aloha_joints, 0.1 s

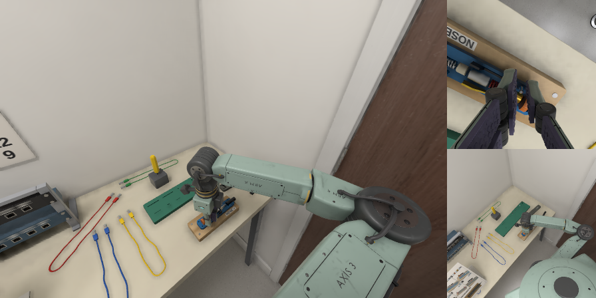R joints 80 98 -83 133 -80 90 -1, 567 -79 53, 1 -1 -100, -81 58 -2, 10. Torso joints 619. Base. Camera 240 -27 567, 79 -25 -57, -30 -95 0
[1.401, 1.713, -1.441, 2.322, -1.394, 1.566, -0.019, 0.08, 0.619, 0.000, 0.000, 0.000]

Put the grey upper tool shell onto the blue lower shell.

[1.402, 1.733, -1.389, 2.284, -1.346, 1.597, -0.079, 0.16, 0.619, 0.000, 0.000, 0.000]
